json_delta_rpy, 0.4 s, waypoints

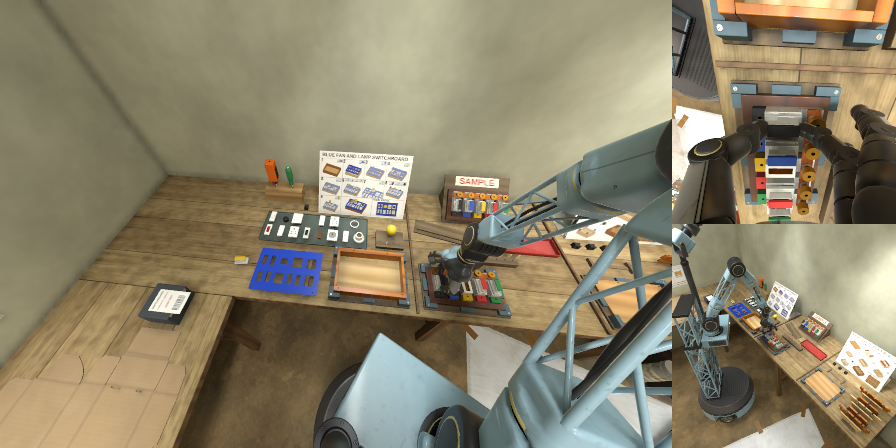R 515 124 82, 1 4 -100, 88 47 3, 35, tips 0 -31 175, 30 96 176, 0 28 177, -30 94 177. Base. Head 35 52. Camera 1 247 863, 50 36 -79, 58 -82 0

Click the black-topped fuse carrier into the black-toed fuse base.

{"arm": {"position": {"x": -0.3, "y": 0.4, "z": -1.1}, "rotation": {"roll": 0.1, "pitch": 0.7, "yaw": 0.0}, "grip": 0.26, "thumb": {"thumb_x": 0.0, "thumb_y": -2.2, "thumb_z": 0.3}, "index": {"index_x": 0.0, "index_y": 0.3, "index_z": 0.1}, "middle": {"middle_x": 0.0, "middle_y": 2.0, "middle_z": 0.3}, "ring": {"ring_x": 0.0, "ring_y": 0.6, "ring_z": -0.4}}, "head": {"pan": -0.2, "tilt": 0.0}}
